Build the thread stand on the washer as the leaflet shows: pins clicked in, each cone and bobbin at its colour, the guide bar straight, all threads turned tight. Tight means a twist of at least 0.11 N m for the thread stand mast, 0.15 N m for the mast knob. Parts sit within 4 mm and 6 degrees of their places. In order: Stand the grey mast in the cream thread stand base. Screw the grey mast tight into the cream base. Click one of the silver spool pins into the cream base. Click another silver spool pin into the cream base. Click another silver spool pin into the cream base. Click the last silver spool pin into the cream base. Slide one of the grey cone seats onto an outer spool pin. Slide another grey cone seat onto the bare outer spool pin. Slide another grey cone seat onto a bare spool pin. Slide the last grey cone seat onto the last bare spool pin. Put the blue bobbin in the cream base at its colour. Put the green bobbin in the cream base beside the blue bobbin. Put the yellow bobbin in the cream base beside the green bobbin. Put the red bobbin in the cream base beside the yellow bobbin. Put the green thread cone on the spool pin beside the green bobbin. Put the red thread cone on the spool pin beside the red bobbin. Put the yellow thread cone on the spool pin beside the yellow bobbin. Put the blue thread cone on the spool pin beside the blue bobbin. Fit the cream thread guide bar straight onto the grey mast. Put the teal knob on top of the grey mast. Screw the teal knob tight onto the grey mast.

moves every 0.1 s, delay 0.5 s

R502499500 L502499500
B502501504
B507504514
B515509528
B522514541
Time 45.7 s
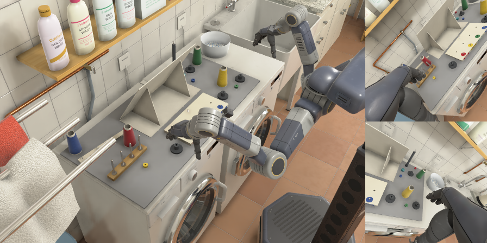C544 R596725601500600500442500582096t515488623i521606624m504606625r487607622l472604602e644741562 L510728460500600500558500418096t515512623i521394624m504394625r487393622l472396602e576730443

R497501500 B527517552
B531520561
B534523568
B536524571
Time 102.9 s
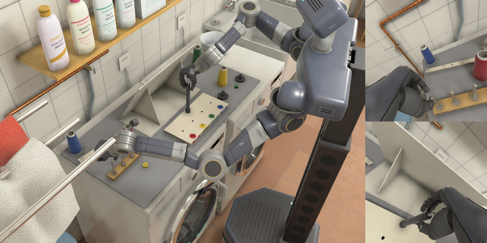C544 R512760579501600500417501556021t514529624i523564625m506565625r490541559l478540554e578695625 L436773486504598521591505458008t515470624i515437626m506456574r490459566l479461560e531741450

R500499502498465501500r500500501l500500501
R500499501499465501500
R501500501500464500500e494521497
R501500501500461500500
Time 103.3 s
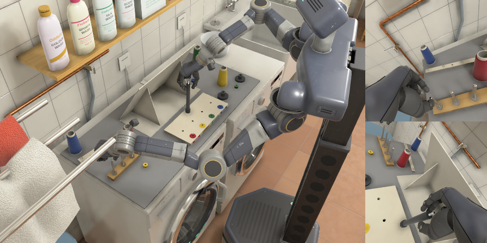C544 R513760579501600501401501488022t514529624i523565625m506565625r490540565l479539558e593697636 L436772486504598521591505458008t515470624i515437626m506456574r490459566l479461560e531741450

R501499500500456501500e478519486
R501500500500452501500
R501500500500449500500
R501500500500447500500e457497463
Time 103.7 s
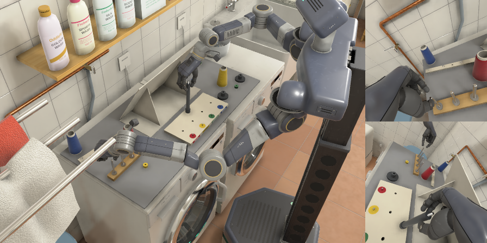C544 R512760579501600499421500439022t514529624i523565625m506565625r490540566l478539560e597705639 L436773486504598521591505458008t515470624i515437626m506456574r490459566l479461560e531741450

R500500500500447501500
R501499500500459500500
R502498499500480500500
hold
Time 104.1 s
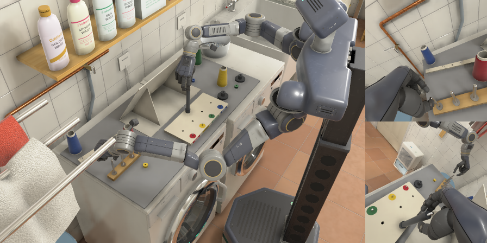C544 R512760579501600500477500403022t514529624i523565625m506565625r490540566l478539560e589713634 L436772486504598521591505458008t515470624i515437626m506456574r490459566l479461560e531741450

hold
R502500502
R502500502501501500500t501505500i500495500m501496500
R502500502501502500500
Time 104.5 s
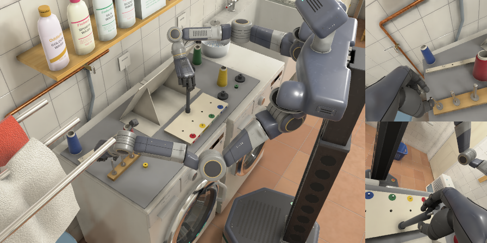C544 R512760579501600498542498409022t514529624i523565625m506566625r490540566l478539560e572712618 L435773486504598521591505458008t515470624i515437626m506456574r490459566l479461560e531741450

R502500502500503500500t500505500i500495500m500496500
Rt500505500i500495500m500496500
Rt500501500i500499500m499500500
Rt501510497i499495498m500495498r500500499l501500499
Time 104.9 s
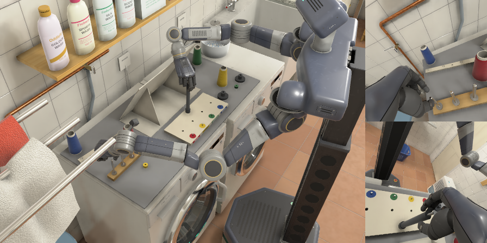C544 R512760579500600499544499410021t514529624i523565625m506565625r490540566l478539560e571711616 L436773486504598521591505458008t515470624i515437626m506456574r490459566l479461560e531741450

Rt503521492i498490496m499491496r500500497l501500497
Rt503527488i498486494m499487494
Rt503525489r500500497l501500497
Rt503525489i497486495m500486494r500500497
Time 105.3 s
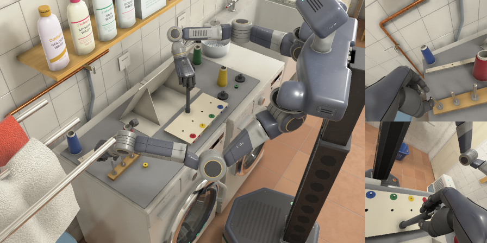C544 R512760580501600499541499409012t515533625i524560626m506562626r490540566l478539560e572711617 L436773486504598521591505458008t515470624i515437626m506456574r490459566l479461560e531741450

R502499500501512500500l500500498e509500510
R502499500501533500500r500500497l500500498
R502499501500547500500e536506537
R502499501500552500500r500501497l500501498
R502499501500551500500e538498529
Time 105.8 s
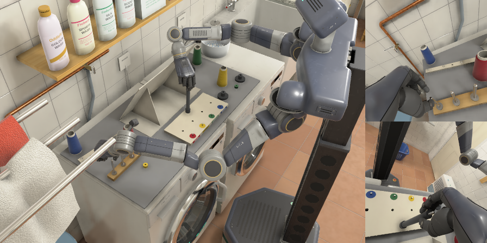C544 R512760580501600499541499409008t515537624i525558625m505561625r490540563l479539557e572711617 L436773486504598521591505458008t515470624i515437626m506456574r490459566l479461560e531741450

R501499501500548501500e531486522
R501499501500544501500r500501499l500501498e523471516
R501499501500539500500
R501499501500536500500
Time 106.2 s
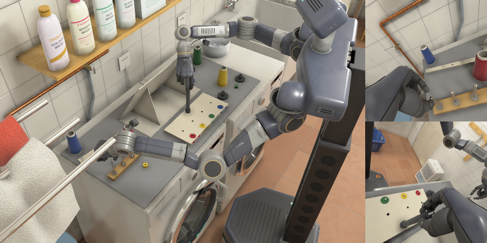C544 R512760580501600500499500400008t515536624i524558625m506561625r490540559l479539554e582713628 L436773486504598521591505458008t515470624i515437626m506456574r490459566l479461560e531741450

R501499501501534500500r499501499l500501500e498463495
R501499501501534500500e494473493
R501499501500534499500e490497494
R501499502500535499500e486519495
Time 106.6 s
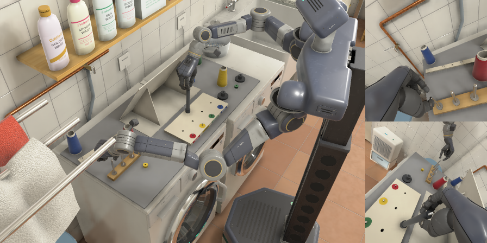C544 R513760579501600500433500426008t515536624i524558625m506561625r490541557l478541552e596706639 L436773486504598521591505458008t515470624i515437626m506456574r490459566l479461560e531741450

R501499502501542500500e477528490
R501499502501546500500
R501499503501531500500
R501499504501511500500t507525489m499484492r500501499
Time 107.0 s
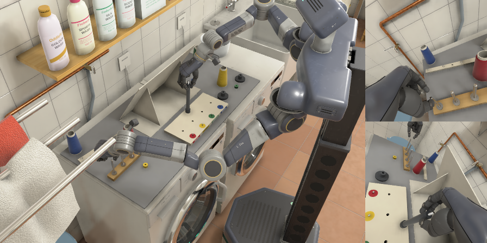C544 R513760579500600500405500470008t515536624i524558625m506561625r490542556l478542551e596693638 L436773486504598521591505458008t515470624i515437626m506456574r490459566l479461560e531741450

hold
hold
R502499504500522499500t510526489i498490496e482496484
R502499504500544499500e468497471
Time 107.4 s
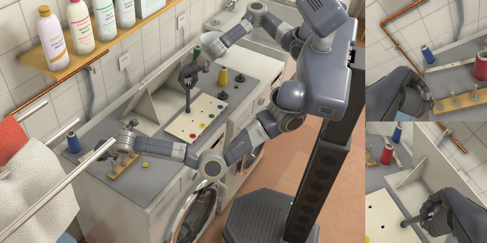C544 R512760578501600499405501530008t512536624i524557625m506562625r490542556l478542551e587701633 L436772486504598521591505458008t515470624i515437626m506456574r490459566l479461560e531741450

R501499504501551499500e464501463
R502499504501548499500e468505463
R503498504501530499500t514526488i497493496
R504498504
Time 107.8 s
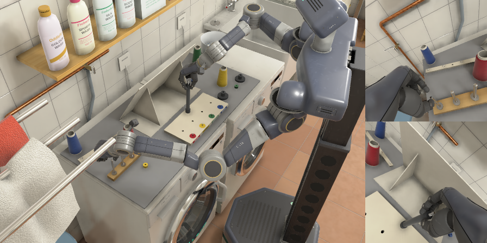C544 R512760578500600499408500539007t511536624i524556625m506562625r490543556l478542551e585701632 L436773486504598521591505458008t515470624i515437626m506456574r490459566l479461560e531741450

R505498504t518526489m499482492
hold
Rt520526489m499481491
R505498502500501499500
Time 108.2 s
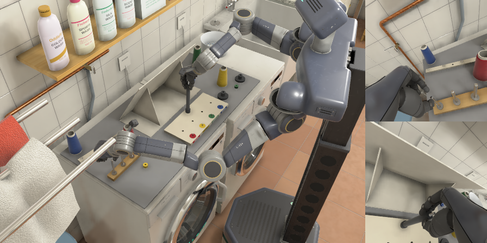C544 R511760578500600499453501588006t507537623i524553624m506562625r490543556l478542551e572702618 L435773486504598521591505458008t515470624i515437626m506456574r490459566l479461560e531741450

hold
Rt521526488m497480490 L503502500
L502508499
L502518499500500501500
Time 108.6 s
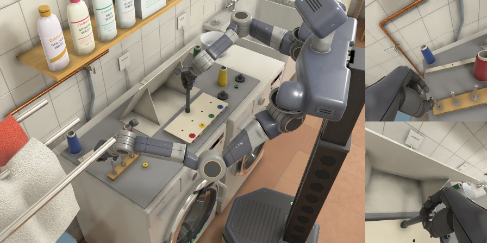C544 R511760579500600500460500592006t507537623i523553623m508563626r490543556l478542551e570702616 L435773486504598521591505458008t515470624i515437626m506456574r490459566l479461560e531741450

L502527501
L503533501
L503532501
L503526501
L502517501
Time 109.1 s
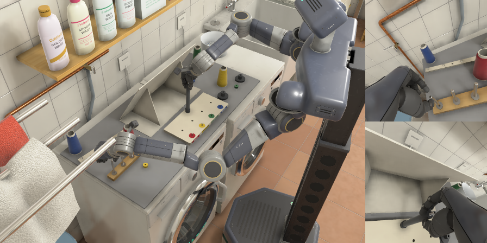C544 R511760579500600500461500592006t508538623i524554624m510563625r490543556l478542551e570702616 L435775485504598521591505458008t515470624i515437626m506456574r490459566l479461560e532742450

L502508501
L503501500
L503498500
Ri497492497m495479489
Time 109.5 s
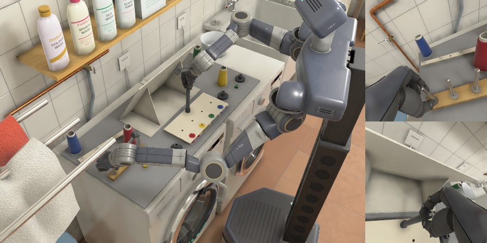C544 R511760579500600500461500592006t508538623i524554624m510563625r490543556l478542551e570702616 L435789485504598521591505458008t515470624i515437626m506456574r490459566l479461560e533746453

hold
hold
Rt512525488i498491496m504483492
Rt494517492i498490496m505490496 L503496502
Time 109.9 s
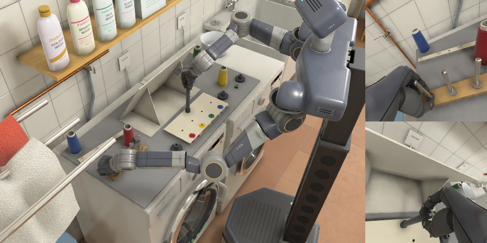C544 R511760579500600500461500592006t508538623i524554624m510563625r490543556l478542551e570702616 L435794486504598521591505458008t515470624i515437626m506456574r490459566l479461560e534747454

L503497501
hold
Rm500490495
hold
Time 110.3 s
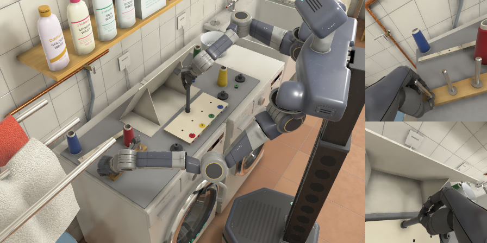C544 R511760579500600500461500592000t525545621i523554624m501557623r490543556l478542551e570702616 L435795485504598521591505458008t515470624i515437626m506456574r490459566l479461560e534747454

R502499501500500500500
hold
hold
hold
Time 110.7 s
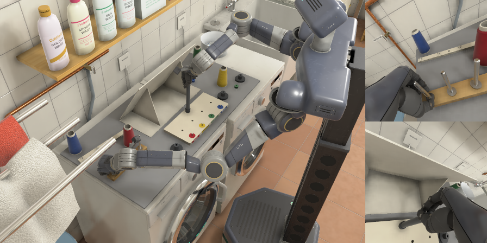C544 R512760580500600501462500592000t528549619i523556625m506557624r490543556l478542551e570702616 L435794486504598521591505458008t515470624i515437626m506456574r490459566l479461560e534748454

R504498498498500500500t493512494m500491495 L502499500t500495500i500505500
R505499497498501500500t493504498i499494497m500496497r500499502l501499501 L502500499t500494500i501505500
R505499497498501500500t491488503i501505500m500505500r500498506l501499503 L502500499t500494500i501506500
Rt490477505i501513500m500512501l501497506 Lt500495500i501506500
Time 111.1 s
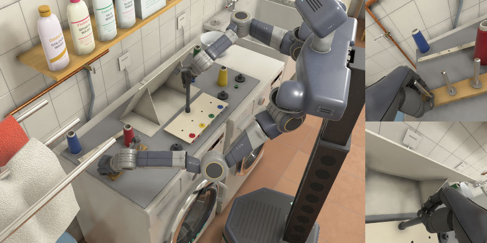C544 R511760580500600502462499593000t528549619i523556625m506557624r490543556l478542551e570702615 L435794486504598521591505458008t515470624i515437626m506456574r490459566l479461560e534748454

Rt489474505i501513501m500512502l501498506 Lt500495500i500506500
R504498499t487476504m500509502r500498504l500499504 L503498500t500499499i500503499
R501490501t493491501m500503501r500499503 Lt501495498i501507497m500500499r500500499l500500499
R500480501t498500500l500500502e501481499 Lt501491496i502512495m500500497r500500497l500500497
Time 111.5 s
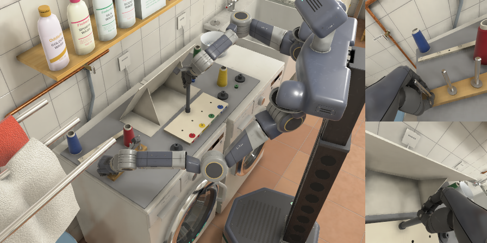C544 R511760580500600501464499593000t528548619i523556625m506558624r490542557l478541552e570702615 L435795485504598521591505458002t515465625i516442626m506456574r490459566l479461560e534747454

R501467501r500501502e503463497 Lt502487496i502511495l501500497
R501458500t501503500e505459496 L503498500i502509496m500500497r500500497
R502461500500499500500e505471497 L503488500m500500497r500500497l501499498
R502470500500498500500e505482499 L503476500t501492498i501507497m500500497l500500498
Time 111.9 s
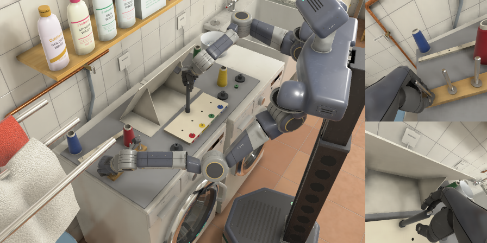C544 R512759579500600500464500593034t515521625i524570625m506571626r490540564l479539558e570702615 L436794485503598521591506458000t515464625i516444627m506456574r490459566l479461560e534747454

R502480501 L507467502t500496499i500505498m500500497r500500497l500500498
R501488501500499499500 L513463506500501500500m500500497r500499498l500500498
R501495501 L523465509i501506498
L534469513500502499500t501494498i501508497r499499499l500499499
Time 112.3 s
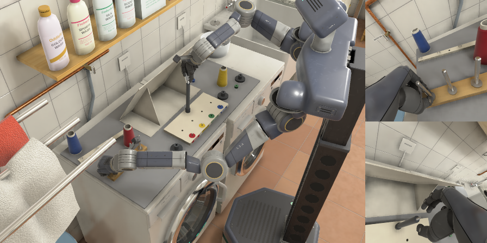C544 R512744579500600500464500593032t515523625i524570626m506571626r490540566l479539560e571689615 L436794485504598521591505458000t515462624i516445626m506456570r490460562l479461557e534747454

L543475517501503499500t501493498i501509497m500499499r499499499l500499499
L549481521501503500500t501491497m500499498r500499498l500499499
L552487524500503500500t502490496i502510496m500499498r500499498l500499498e521519496
L552491526500503499500t501489496i502511496m500500498
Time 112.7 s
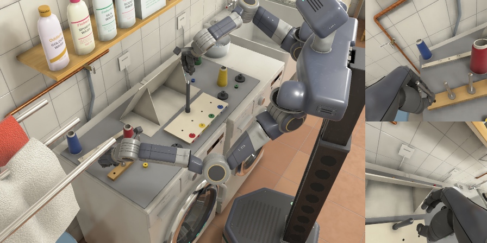C544 R512736579501600500462501592032t515524625i524570626m506571626r490540566l479539560e573683614 L439780486503598521590506458000t515463624i516444626m506456567r491459559l479460554e535747451

L551495528500504499500
L550498531500504499500m500500499r500499499
L549500533500503499500
L548501535500503499500
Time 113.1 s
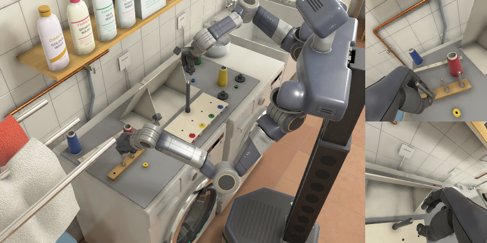C544 R512736579501600500462501592032t515524625i524570626m506571626r490540566l479539560e573683614 L458770494504598521589506455000t515462624i516445626m506455565r490458558l478459553e543755448

L546503537500503499500e514512511
L543505539500503499500e511510512
L540506541500503499500e509509515
L538507543500504499500e506507516
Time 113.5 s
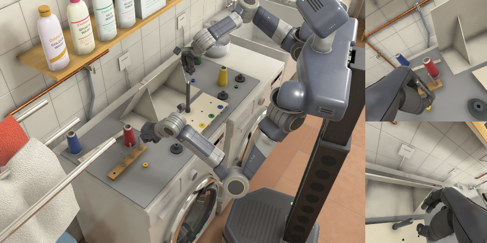C544 R512736579501600500462501592032t515524625i524570626m506571626r490540566l479539560e573683614 L480768507505598520587506451000t515462624i516445626m506455563r490457556l478458551e553764449

L536509545500504500500e502505515
L534510546500504500500
L531510547501504500500t501494498i501508497
L529510548501504500500t501495499i501507498
